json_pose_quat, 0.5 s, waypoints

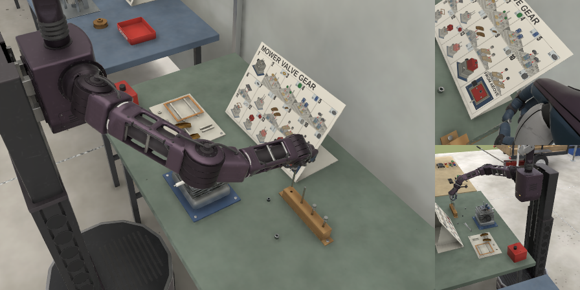R 554 -388 158, 7 4 -100, 86 50 8, 0, tips 15 30 90, 16 44 92, 5 38 54, -8 35 48, -18 35 44. Base. Camera -89 -1000 1080, 37 61 -70, 86 -51 1
{"arm": {"position": [0.554, -0.388, 0.158], "rotation": [0.021, 0.499, 0.866, 0.033], "gripper": 0.000, "thumb": [0.015, 0.030, 0.090], "index": [0.016, 0.044, 0.092], "middle": [0.005, 0.038, 0.054], "ring": [-0.008, 0.035, 0.048], "little": [-0.018, 0.035, 0.044]}, "base": [0.000, 0.000, 0.000]}

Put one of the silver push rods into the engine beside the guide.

{"arm": {"position": [0.528, -0.360, 0.183], "rotation": [0.017, 0.444, 0.895, 0.035], "thumb": [0.015, 0.035, 0.088], "index": [0.017, 0.039, 0.090]}}
